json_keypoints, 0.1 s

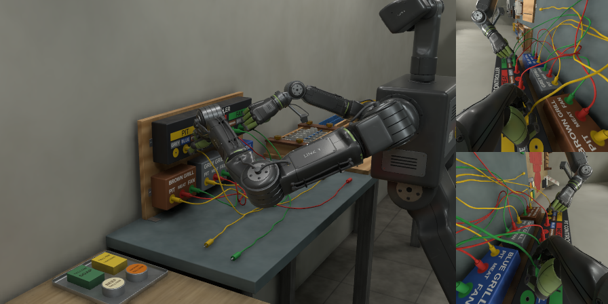R 637 -163 198, 75 0 -67, 0 100 0, 0, tips 18 36 106, 19 54 107, 6 43 74, -10 40 65, -21 39 59. L 639 158 198, 74 0 -67, 0 100 0, 0, tips 18 -36 105, 19 -54 107, 6 -44 73, -10 -40 66, -21 -39 59. Base. Camera -276 1438 653, 50 -82 -28, -85 -52 0
{"right": {"points": [547.7, -163.0, 278.3, 637.2, -172.6, 198.3, 637.2, -152.6, 198.3], "thumb": [18.0, 36.5, 105.6], "index": [18.9, 53.7, 107.5], "middle": [6.2, 43.3, 73.6], "ring": [-10.0, 40.4, 65.3], "little": [-21.2, 38.9, 59.0]}, "left": {"points": [550.6, 157.9, 278.8, 639.4, 168.2, 198.1, 639.5, 148.2, 198.1], "thumb": [18.0, -36.1, 105.3], "index": [18.9, -53.8, 107.3], "middle": [6.4, -43.7, 73.3], "ring": [-9.6, -40.5, 65.6], "little": [-21.1, -38.9, 59.2]}, "base": [0.0, 0.0, 0.000]}

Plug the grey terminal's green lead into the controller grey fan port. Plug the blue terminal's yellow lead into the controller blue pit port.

{"right": {"points": [554.6, -164.1, 278.6, 644.2, -173.8, 198.7, 644.2, -153.8, 198.8], "thumb": [18.3, 43.5, 102.4], "index": [20.1, 45.8, 103.5], "middle": [6.1, 43.3, 71.1], "ring": [-10.0, 40.3, 62.4], "little": [-20.6, 38.9, 56.4]}, "left": {"points": [558.4, 159.1, 279.7, 647.4, 169.6, 199.3, 647.5, 149.4, 199.3], "thumb": [18.1, -42.9, 103.1], "index": [20.0, -46.1, 103.4], "middle": [6.4, -43.7, 70.3], "ring": [-9.6, -40.4, 62.7], "little": [-20.5, -38.8, 56.6]}, "base": [-0.1, 0.0, 0.000]}
